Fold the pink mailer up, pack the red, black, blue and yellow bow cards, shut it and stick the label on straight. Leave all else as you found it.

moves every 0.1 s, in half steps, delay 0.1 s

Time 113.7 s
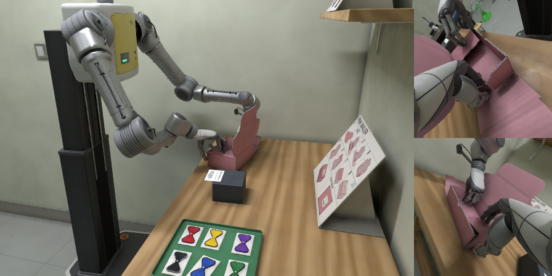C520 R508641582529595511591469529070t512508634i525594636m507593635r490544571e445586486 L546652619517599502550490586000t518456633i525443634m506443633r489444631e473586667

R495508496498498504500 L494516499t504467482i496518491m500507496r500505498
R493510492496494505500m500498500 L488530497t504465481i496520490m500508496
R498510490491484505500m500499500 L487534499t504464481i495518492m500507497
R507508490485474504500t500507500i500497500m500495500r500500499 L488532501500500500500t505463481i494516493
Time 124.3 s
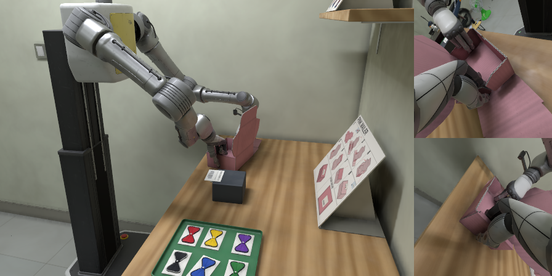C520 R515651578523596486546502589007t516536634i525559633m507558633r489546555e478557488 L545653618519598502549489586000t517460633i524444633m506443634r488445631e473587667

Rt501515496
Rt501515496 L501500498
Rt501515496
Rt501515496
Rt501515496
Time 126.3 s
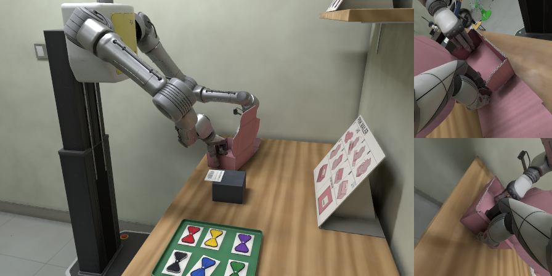C520 R514650577523597487546501589005t516538634i525560634m507559634r489547558e477557486 L546652618519598502549489586010t516466634i524440633m506439634r488440631e472587667

Rt501514495 Li500498501
Rt501514495 Lt500499500
Rt501514496 Lt500498500
Rt501514496m499495498
Rt501514496
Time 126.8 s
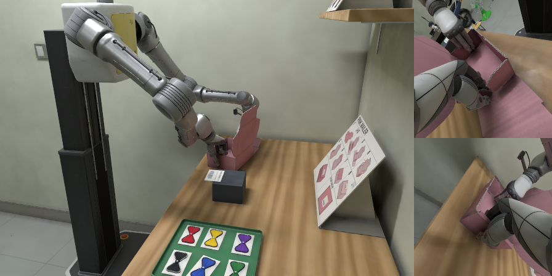C520 R514650577523597487546501589005t516538635i525560634m507559634r489547558e477557486 L546652618519598502549489586010t516465634i524440634m506438634r488440631e472587667

Rt501514495 L497500496499500502500
Rt501514495
Rt501514495
Rt501514495 Li501499501
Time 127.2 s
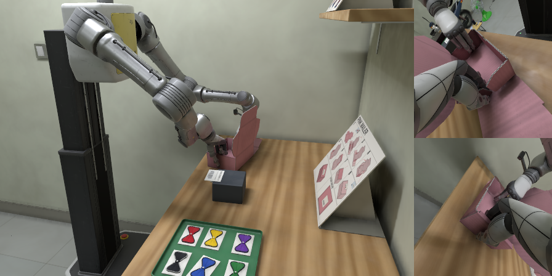C520 R514650577523597487546501589005t516538634i525560634m506559634r489547558e477557486 L545652618518598502549490586010t516464634i524439634m506438634r488440631e473586667

Rt501514495
Rt501514496 L496502498t500499500i501495502m500498501r500496500
Rt501514496 Lt500496499i500497501
Rt501514496 L495504496t501491498i499500500m500501500
Rt501514495 Lt501487496i499503499m500503499r500504500
Rt501514495 Lt502481493i499507497m500505498
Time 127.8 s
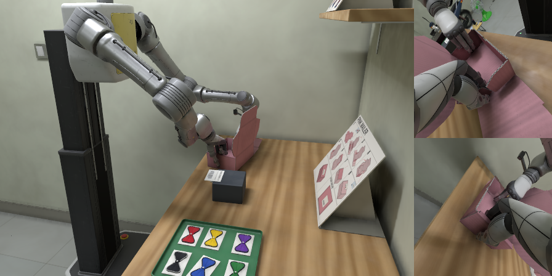C520 R514650577523597487546501589005t516538635i525560634m506559634r489547558e477557486 L545652617518598502549490586004t517459633i524441633m506438634r488436631e472587667

Rt501514495 Lt502478491i499509496m500506498
Rt500514495 L498502499t502480491i499510496
Rt500514495 Lt501480491i499512496m500503499r500502500
Rt500514496i500497499 L498500499t501479491m500503499
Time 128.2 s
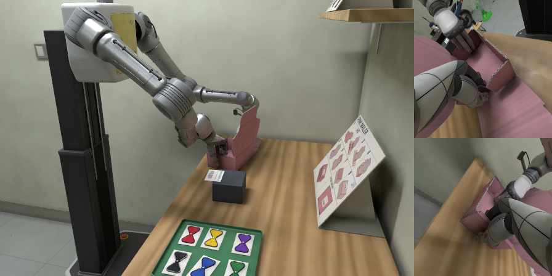C520 R514650577523597487546501589005t516538634i525559634m506559634r489547558e477557486 L545652617518598502549490586000t518456632i525441634m506443633r488442631e472587667

Rt500514496 L498498499t501479491i498513495r500502500
Rt500514496 Lt502479491
Rt500514495m500495497 L496498498t502479491
Rt500514495 Lt501479491
Rt500514495 Lt501479491
Rt500514496 Lt501479491
Rt500514496 Lt501479491
Rt500511496i499498499m500496498r500500502 Lt501481492i498511496
R498510495t500504499i500499500m500499500r500500501 Lt501484493i498509496m500502499
R498508495t500500499i500501500m500501500r500500501 Lt500486495i499508497m500501500
Rt500499500r500500501 L499496497t500488496i499507498
Ri500501500m500501500 L501492498t500489496i499507497m499500500
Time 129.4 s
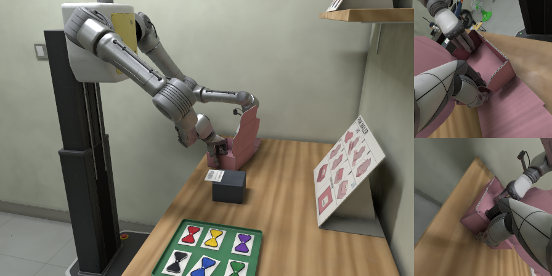C520 R514650577522597487547501588008t516536634i525561635m507560634r489547558e477557486 L545652617518598502549490586000t517457633i524441634m507443633r488443631e472587667

Rt500499500i500501500m500501500r500500501 Lt500489496i499507497
Lt500491497m500502499r500502500
Lt499494499i500506499m500501500
Lt499494498i500505499
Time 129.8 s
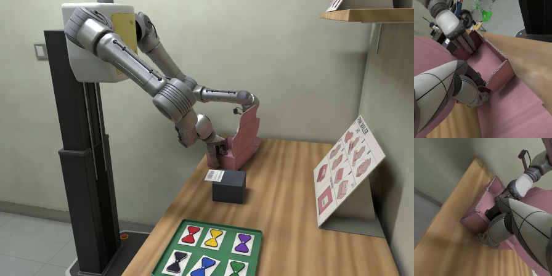C520 R514650577522597488547501588011t516535635i525562634m507561634r489547558e477557486 L545651617518598502549490586000t517457633i524441634m506442634r488444631e472587668

Lt499493498
Lt500492498i499505498m500501500r500501500
Lt500492498
Lt500492497
Lt500492497
Lt500493497
Lt500493497
L496496498t500493497
Rr500500502 Lt500492498m500501499
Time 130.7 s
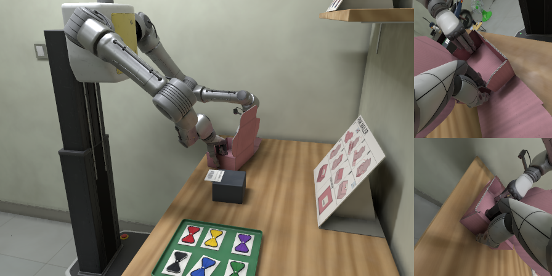C520 R514650577522597488547501588011t516535635i525562634m507561634r489547557e477557486 L545651617518598502549490586000t517458633i524442635m506443634r488445631e472587668

L498498499t500492498
Lt500492498
Lt500492498
Lt500496499i500503499
L498500499t500499500i500501500m500501500
L498502499t500501500i500499500m500499500r500499500
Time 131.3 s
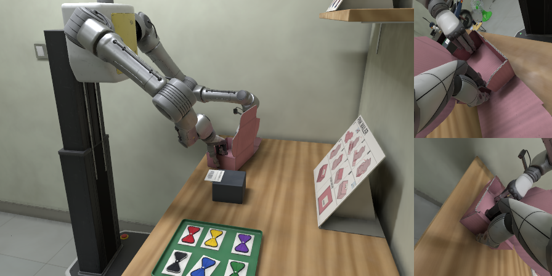C520 R514650577522597488547501588011t516535635i525562634m507561634r489547558e477557486 L545651617518598502549490586000t517458634i525442635m506443634r488445631e472587668

hold
Lt500501500i500499500m500498500r500498500
Rt500501500 Li500499500m500498500r500498500
Lt500502499i500497500m500497500r500497500
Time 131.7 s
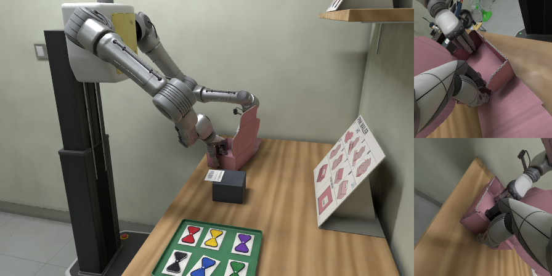C520 R514650577522597488547501588011t516535635i525562634m507561634r489547558e477557486 L545651617518598502549490586004t517460634i525440635m506441634r488443631e472587668

Rr500500502 Li500498500
Lt500502500i500498500m500498500r500498500
Lm500498500r500497500
Li500498500m500498501r500495500
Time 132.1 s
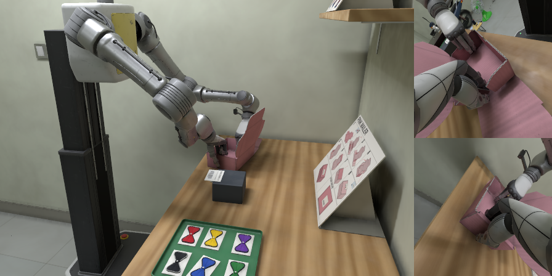C520 R514650577522597488547501588011t516534635i525562634m507561634r489547558e477557486 L545651617518598502549490586008t516462634i525438635m506438634r488440631e472587668

Lt500501500r500495500
Rt500502499 Lm500499501
hold
Lm500499500
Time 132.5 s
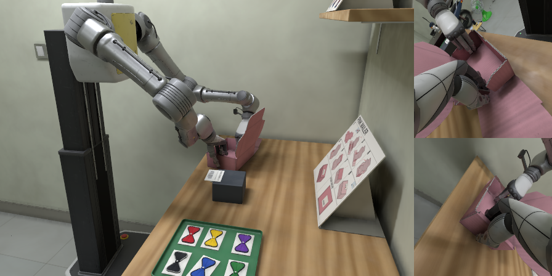C520 R514650577522597488547501588011t516534634i525562634m507561634r489547559e477557486 L545651617518598502549490586011t516463634i525436635m506436635r488435631e472587668

Rr500499501
Ri501502501m500501501r501497508
R497512496r501497513 Li500499501
R497522496t501507499i500499500m500499500r500498511
R497530496t501511497i499497498m499496498r500500506
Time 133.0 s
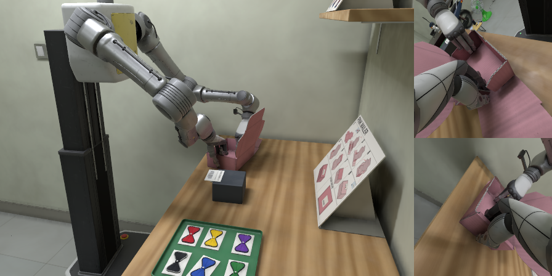C520 R514650577522597488547500588013t516534634i526563635m507562635r490544562e477558486 L545651617518598502549490586012t516463634i525435635m506436635r488435631e472586667

R497536496t501516495i499495498m499494497r500501503
R497538496t501515495r500501502
R497538496t501515495m500498499r500500502
R495538496t501515496r500500502
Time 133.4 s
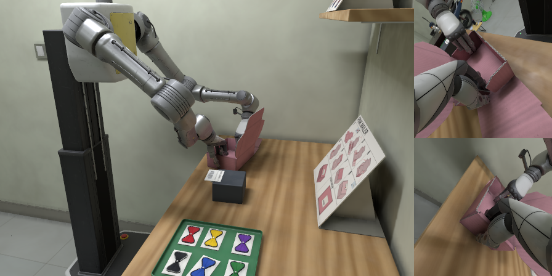C520 R515651577523597487547501588007t516534634i525558633m506557632r489546559e477558487 L545651617518598502549489586012t516463634i525435636m506436635r488435631e473586667

Rt502516496r500500502
Rt502517496
Rt502517495
Rt502517495 Li500501499
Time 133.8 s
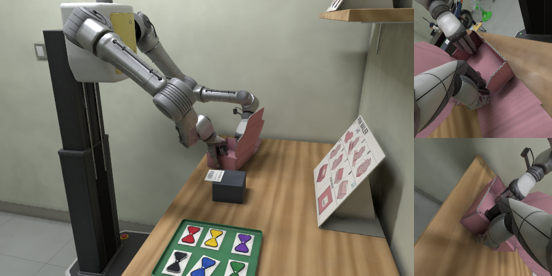C520 R515651577522597486546503589008t516533635i525558633m506556632r488546557e478557488 L545651617518598502549490586012t516463634i525435636m506436635r488435631e473586667

Rt502517495
Rt502517495
Rt502517495 Lt500501500i500499500m500499500
Rt502519495i500499500m500499500 Lt500496499i500502500m500501500r500502500
R494522493503504504500t503529489i499494497m500494497r501500504 L500496500t501485495i499507498m500504499
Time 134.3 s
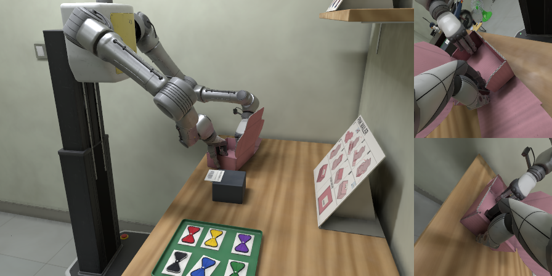C520 R515652577522597485546503589008t516533634i525558633m506556632r488546557e478557488 L545651617518598501549490586012t516464634i525436635m506435635r488435631e473586667

R495512491499508506500t505537484i498490496m499491495 L500490500t503473489i498514495m500507497r500504500
R499508493500508504500t504536484i498491496m499491495 L500490500t503470486i498516493m500509496r500504500
R498508495t504536484i498489496m499489495 Lt502475488i498516493m500506497
Rt504535484i498489495m500489494 Lt502476488i498518493m500506498
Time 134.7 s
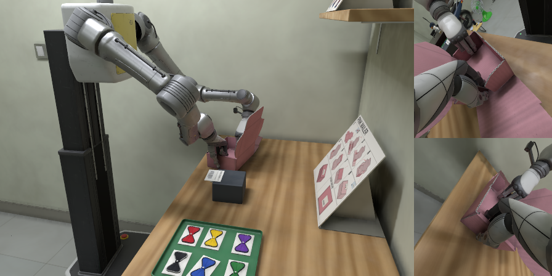C520 R514651576518597482549507587004t516537634i524557633m505556633r489546557e480555489 L545650617518598502549490586000t518453631i525439634m506440633r488440631e472586668

Rt504535484r500500503 Lt502475487i497518492m500507497r500502500
Rt504535484 Lt502475487i496519492
Rt504535484 Lt502474487i496518492
R499514497t504535484 Lt502475488m499507497r500502500
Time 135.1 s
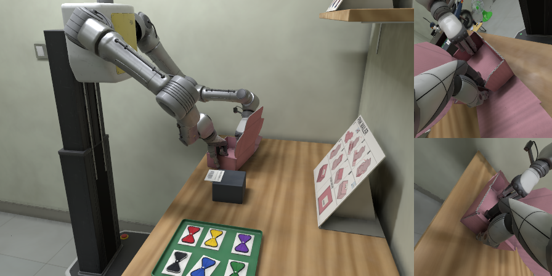C520 R514651576519597483549506587004t516537634i525557633m505556633r489546558e479556489 L545650617518598502549490586000t518453632i523439634m507441633r488442632e472586668

R499522497t504535484e495512506 Lt501483493i499514495m499505499
R499526497t504536483 L498504499t501484493
R499528497t504536483 L500512500t501483492m500504498r501503499
R497530496t504536483 L500516500t501480491i498514494
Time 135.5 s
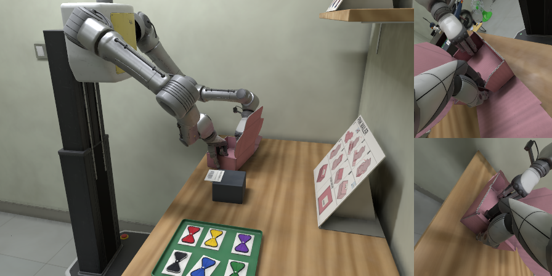C520 R515652577519597482549506587003t516536634i525556633m505556632r489546557e480555490 L545650617518598502549490586000t518455632i524440635m506441634r488443632e472586668

Rt504536483 L499516502t502477489i498515493m500505497r500502499
Rt505537483 Lt502473487i498517492m500506497
Rt505537483 Lt502472486i498518491
Rt505537483i498491496 Lt502471485i497519491m500507497r500504498
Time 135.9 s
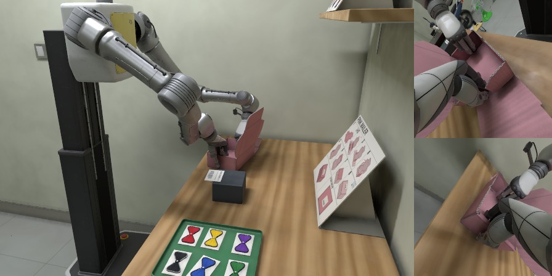C520 R515652577518596481548508587004t516535634i524555632m505555632r489546557e481554491 L545652617518598501549490586000t518454632i525440635m506442634r489444631e472586667

Rt505537483 Lt502471485
Rt505537483 Lt502471486m499507497
Rt505537483 Lt502472486i502519492
Rt505537483 Lt502472486
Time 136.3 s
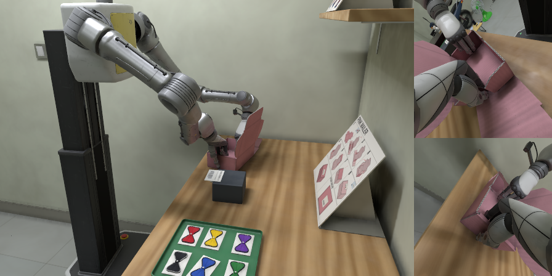C520 R515652577518596481548508587004t516536634i524555633m505555632r488546557e481554491 L545652617518598501549490586000t518454632i519440634m506442634r488444631e472587667

Rt505537483 Lt502472485i501520491
Rt505537483 Lt502472485i498519491r500503499
Rt505537483 Lt502471485
Rt505537483 Lt502471485i497518492e495510482
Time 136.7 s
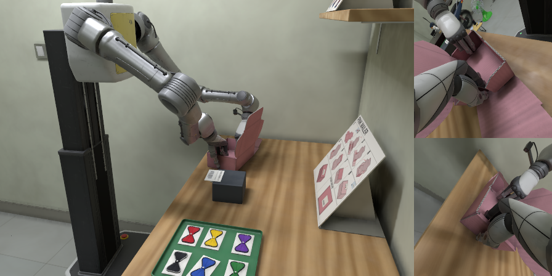C520 R515652577518596481548508587004t516535634i524555633m505555632r488546557e481554491 L545652617518598501549490586000t518455633i527441634m506442634r488445631e472586667

Rt505537483 L498504499t502470485i493515493e490518464
Rt505537483 Lt502469484e489518462
Rt505537483 Lt502470484i496517492
Rt505537483 Lt502471485i498518492r501502499
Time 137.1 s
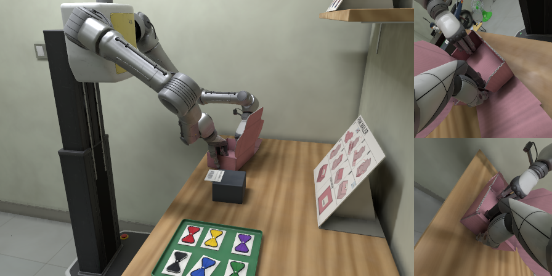C520 R515652577518596481548508587004t516535634i524555633m505555632r488546557e481554491 L545652617518598501549490586000t518455633i523441634m506442634r488445631e470589662

Rt505537483 Lt502471485
Rt505537483 Lt502470485
Rt505537483 Lt502470485r500503499
Rt505537483 Lt502470485
Rt505537483 L500510500t502471484
Rt505537483 L500516500t502470484r500501499
Rt505537483 L499520502t502470485r500501500
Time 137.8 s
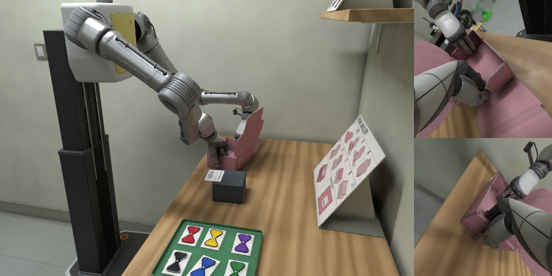C520 R515652577518596481548508587004t516536634i524555633m505555632r488546557e481554491 L545652617518598501549490586000t518455633i524441634m506442634r489445631e471589662

Rt505537483 L499524502t503470484i498517492r500504498
Rt505537483 Lt503470484
Rt505537483 Lt502477489i498513495m500505498r500502499
Rt505537483 L500512504t501491497i497504499m500501500r500500501
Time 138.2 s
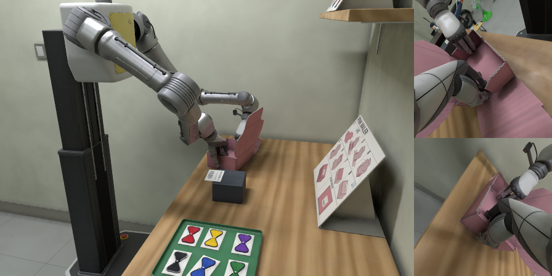C520 R515652577518596481548508587004t516536634i524555633m505555632r488546558e481554491 L545652617518598501549490587000t518456633i527442634m506444633r489446630e471589661

Rt505537483 L500500504t500499500i498499501m500499501r500498501
Rt505537483 L501492503t500499500i499498500m500498500
Rt505537483 L501486503i499500500m500500499
Rt505537483 L499482502i500499500m500500499
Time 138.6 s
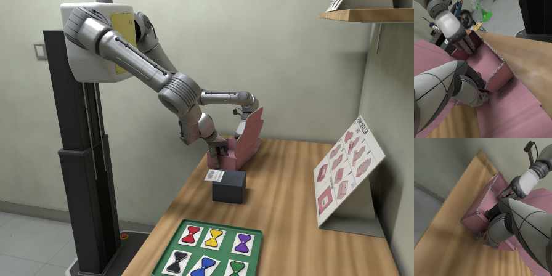C520 R515652577518596481548508587003t516536634i524555633m505555632r488546557e481554491 L545651617518598502549490586001t517458634i525440634m506442634r489444631e470589662

Rt505537483 L496482503t500500499i500498500m500498500r500498500
R498528495t504536484 L489488508t499505499i500494500m500494500r500494500
Rt504536484 L482492514t498511500i500489501m500489501r500483501
Rt504536483 L467496522i500491501r500488500
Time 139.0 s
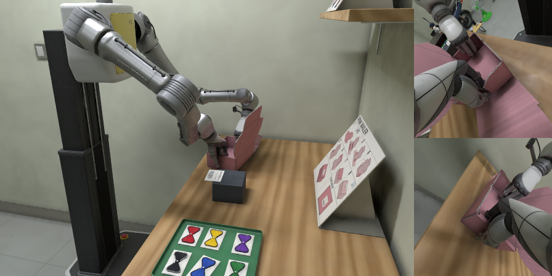C520 R514652577519597482549506587003t516536634i524556633m505555632r489546557e480555490 L543648618518598502549489586008t517461633i524436634m506437634r489439632e468590665

Rt504536483 L457500526t499503501i500498500m500498501r500496499
Rt504536483 L461502526i500503500
Rt504536483 L475502519r500502500
Rt504536484 L489502510
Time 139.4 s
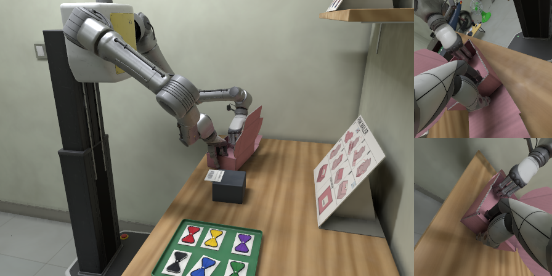C520 R514652577519597482549506587003t516536634i524556633m505555632r489546557e480555490 L536648623518598502549489586018t516467634i524432635m506433635r489431631e461592670

Rt504536484 Lm501500500
Rt504536483
Rt504536483 Li500501500m500501500r500502500
Rt504536483 L502500501i501500500m500499500r500503500
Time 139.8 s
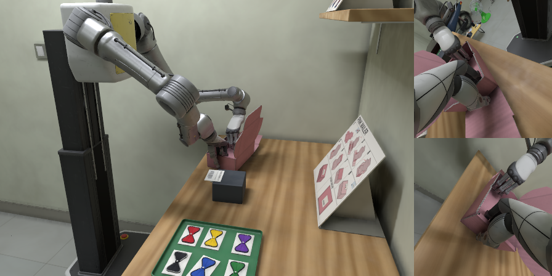C520 R515652577519597483549506587003t516536634i524556633m505555632r489546557e480555490 L535648624518598502549489586017t516466634i524433635m507433635r489432632e461592670

Rt504536484 Lt501491498i500504499m500502500
Rt504536484 Lt500499500i500501500m500501500
Rt504536484 Lt500499500
Rt504536483 Lt501490497i499506498m500503499
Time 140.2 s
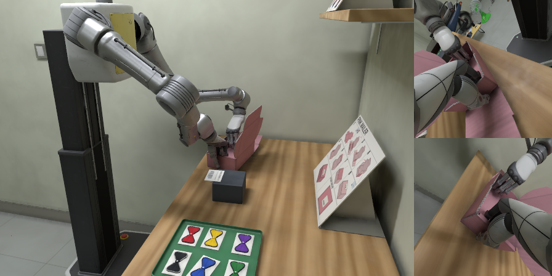C520 R515652577519597483549506587003t516536634i524556633m505555632r489546557e480555490 L535648624518598502549489586013t516463634i525435635m507434635r489434631e461592670

Rt504536483 Lt500501500i500500501m500501500
Rt504536484 Lt500499500i500501500r500502500
Rt504536484 Lt500491497i499505498m500503499r500503500
Rt504536483 Lt502475490i498514494m499507497
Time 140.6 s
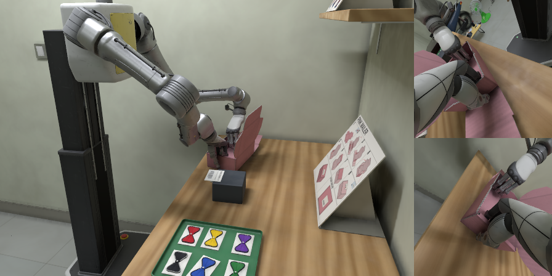C520 R515652577519597483549506587003t516536634i524556633m505555632r489546557e480555490 L535648624518598502549489586004t517458632i524439634m507436635r489436632e461592670

Rt504536483 Lt503471486i498516493m499509496r500504500
Rt504536483 Lt502477488
Rt504536483 Lt502477488i498517493m500507497r500503500
Rt504536484 Lt502476488i498518493m500508497r500506498
Rt504536484 Lt502476488
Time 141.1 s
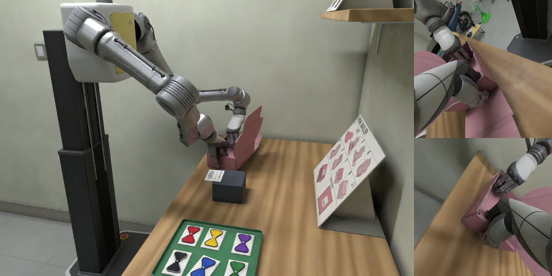C520 R515652577519597483549506587003t516536634i524556633m505555632r489546557e480555490 L535648624518598502549490586000t518453631i524440634m506439633r489440632e461592670

Rt504536484 Lt502475487i497518492m500508497r500505498
Rt504536483 Lt502474487
Rt504536483 L501510503t502474487
Rt504536484 L502518501t502474487
Rt504536484 L502522501t502474487
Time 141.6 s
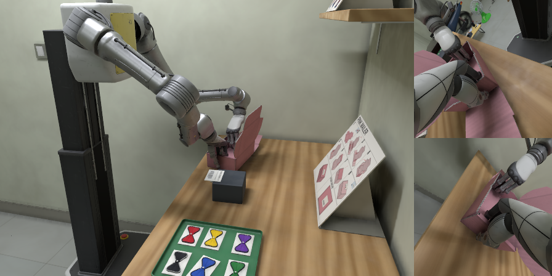C520 R515652577519597482549506587003t516536634i524555633m505555632r489546557e480555490 L535649624518598501549490586000t518454632i527440634m507440634r489442631e461592670

Rt505537483 L503520499t502474486i495518491
Rt505537483 L503514499t502474486
Rt505537483 Lt502480491i496514494m500506498r500502499
Rt505537483r500500502 L500496500t500493497i498504498m500502499r500501500
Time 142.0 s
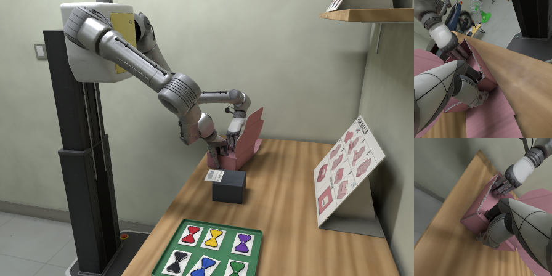C520 R515652577518596481548508587004t516535634i524555633m505555632r489546558e481554491 L535651624518598501549490587000t518454632i528441634m507440634r489442631e461592669

Rt505537483 L500488500t500501500i499499500m500499500r500499500e502502496
Rt505537483 L500486500i500499500r500499500
Rt505537483 L501486498
Rt505537483 L501484498m500499500r500499500
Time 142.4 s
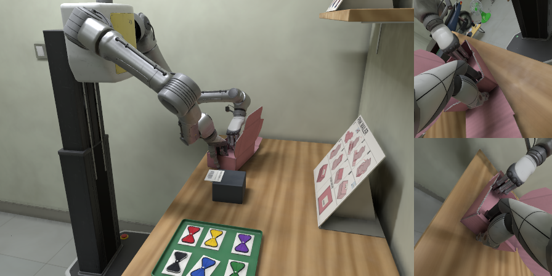C520 R515652577519596481549508587003t516536634i524555633m505555632r488546557e481555490 L535649624518598502549490586001t518456632i527439634m507439634r489441631e461592669

R498526495504502500500t504537484 L503476499t500501500i500498500m500497500r500497500
R498526495t504536483 L503450499t499507500i500494500m500494500r500492500
Rt504536484 L505426498t499506501i499496500m500497500r500495500
R498526495t504537484 L506412496t499508502i499495501m500495501r500493500
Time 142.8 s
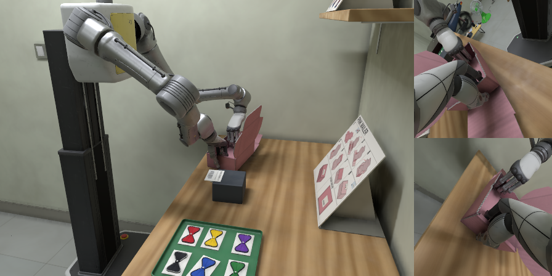C520 R515652577519597482549506587003t516536634i524555633m505555631r488546557e480556490 L536642624518598502549489586009t517460632i527435634m507435634r488436631e462591671

Rt504537484 L506418496t499508502i499494501m500494501r500492500
Rt504537484 L504446497t499507501i499495501e518484513
Rt505537484 Li499497500
Rt505537484 Lm500499500
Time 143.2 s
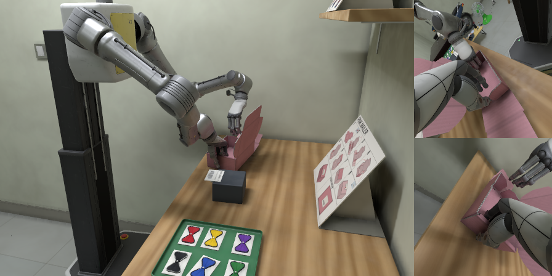C520 R515652577519597482549506587003t516536634i524555633m505555631r488546557e480556490 L537628623518598502549489586024t515469634i526429636m507429635r488428631e465588674

Rt505537483 Lt500501500
Rt505537483 Lt500501500
Rt505537483
Rt505537483 L502500501
Rt505537483 L504502502
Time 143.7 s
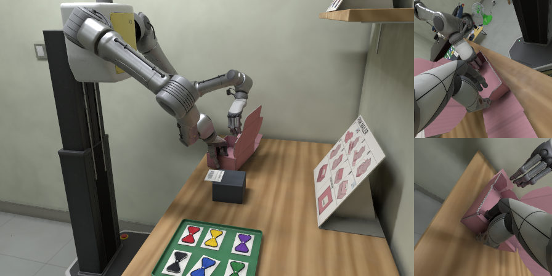C520 R515652577519597482549506587003t516536634i524555633m505555631r488546557e480556490 L537628624518598502549489586026t515470634i525428635m507428635r488427631e465588674

Rt505537483
Rt505537483
Rt505537483
Rt505537483
R497522496t503530488i499494498m501494498
R495512496t503525491i500497499m501496499
R495506496t501513496i500498499m500498499r500500501
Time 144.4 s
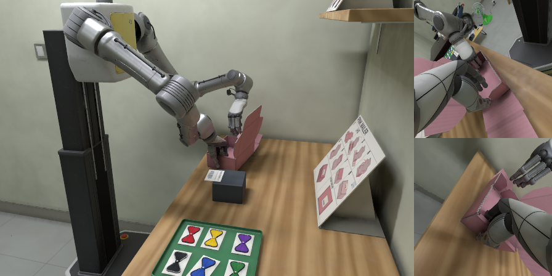C520 R515652577519597482549506587004t516536634i524556633m506555632r488546558e480555490 L537628624518598502549489586026t515471634i525428635m507428635r488427631e465588674

R495502496t500499500i500499499m499499499r500500499
R495496496r500500499
R495492496i499499500m499499500
R495486496t500501500i499500500m499500500
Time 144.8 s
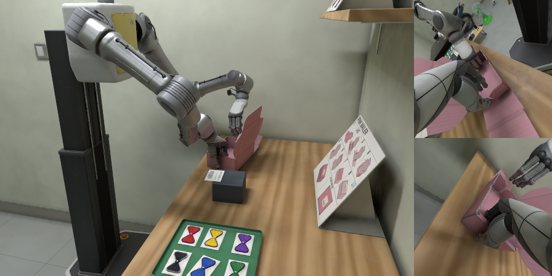C520 R514651576518597483549506587007t516533635i524556633m506556632r489547557e480555488 L537628624518598502549490586026t515471634i525428635m507428635r488427631e465589674

R495484496504500497500i500501500m500501499 L496498498
R495488496t500499499i500503500m500503499
R497496496503500499500
R498498499
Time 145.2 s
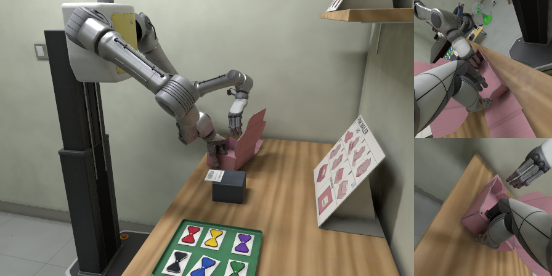C520 R514649576519597484549504587010t516532634i524559633m505558631r489547557e479555486 L537628624518598502549490586026t515471634i525428635m507428635r488427631e465588674

Rm500502501r500499502
Rt500502500i501504501m501504502r501497506
Ri501505502m501505503r501497510
Rt500502501i501505502m501505503
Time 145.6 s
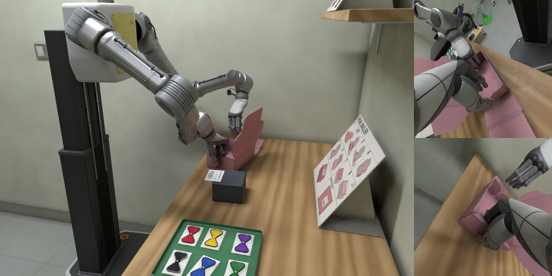C520 R514649576519597485549504587013t516532634i524562634m506562633r489544562e479555486 L537628624518598502549490586026t515471634i525428635m507428635r488427631e465588674

Rr500500506
hold
R495498497t500501500
hold
